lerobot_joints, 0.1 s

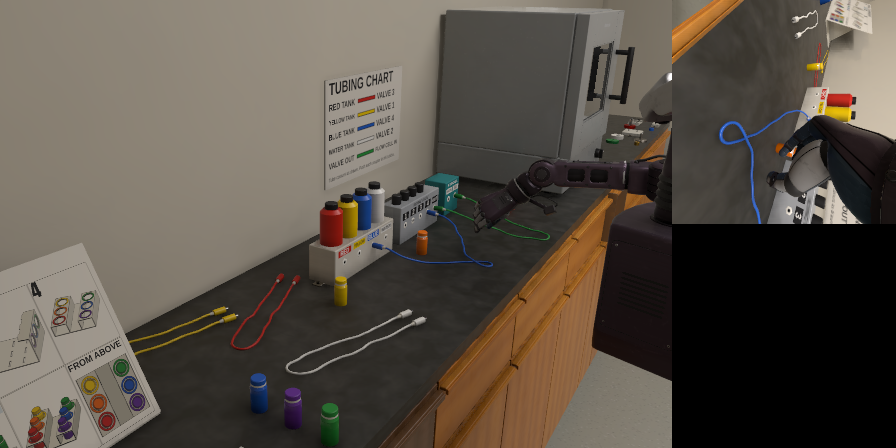R joints 95 66 -99 91 100 -41 -72, 587 -306 92, 58 -26 -77, 23 96 -14, 13, tips 13 21 104, 12 57 105, 5 37 63, -8 34 56, -18 33 50. Torso joints 706. Base. Camera -274 962 653, 70 -63 -35, -67 -74 1
{"j1.pos": 95.3, "j2.pos": 66.0, "j3.pos": -99.2, "j4.pos": 90.5, "j5.pos": 99.9, "j6.pos": -40.6, "j7.pos": -71.9, "grip.pos": 17, "thumb_x.pos": 12.9, "thumb_y.pos": 21.1, "thumb_z.pos": 104.2, "index_x.pos": 12.5, "index_y.pos": 57.4, "index_z.pos": 105.3, "middle_x.pos": 5.3, "middle_y.pos": 36.6, "middle_z.pos": 62.6, "ring_x.pos": -7.9, "ring_y.pos": 34.0, "ring_z.pos": 55.9, "little_x.pos": -17.8, "little_y.pos": 33.1, "little_z.pos": 50.4, "t1.pos": 706.0, "forward.pos": 0.0, "left.pos": 0.0, "turn_left.pos": 0.0}

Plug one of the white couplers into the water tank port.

{"j1.pos": 95.2, "j2.pos": 65.9, "j3.pos": -99.2, "j4.pos": 90.3, "j5.pos": 100.0, "j6.pos": -40.6, "j7.pos": -72.0, "grip.pos": 16, "thumb_x.pos": 13.0, "thumb_y.pos": 20.9, "thumb_z.pos": 104.2, "index_x.pos": 12.2, "index_y.pos": 57.5, "index_z.pos": 104.7, "middle_x.pos": 5.2, "middle_y.pos": 36.6, "middle_z.pos": 62.7, "ring_x.pos": -8.0, "ring_y.pos": 34.0, "ring_z.pos": 56.0, "little_x.pos": -17.7, "little_y.pos": 33.1, "little_z.pos": 50.5, "t1.pos": 706.0, "forward.pos": -15.8, "left.pos": 62.9, "turn_left.pos": -2.0}
